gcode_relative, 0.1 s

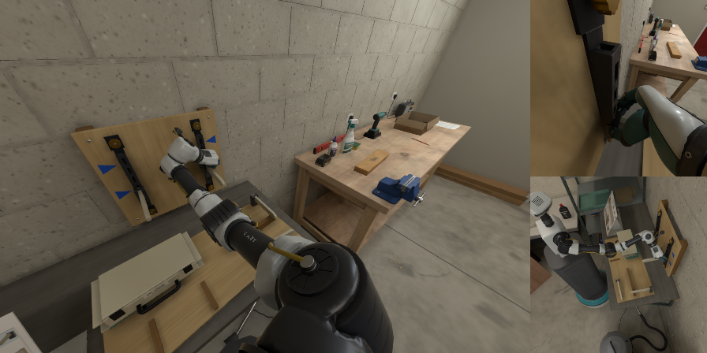R 622 -558 269, 49 -20 -85, -38 -92 0, 30, tips 14 24 124, 23 68 126, 6 69 125, -10 43 56, -22 42 51. Base. Head -60 36. Camera 35 -80 707, 40 -71 -58, -87 -50 0

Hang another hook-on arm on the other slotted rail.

G91 G1 X0.1 Y-0.3 Z-3.8 A0.0 B0.0 C0.0 S15.0
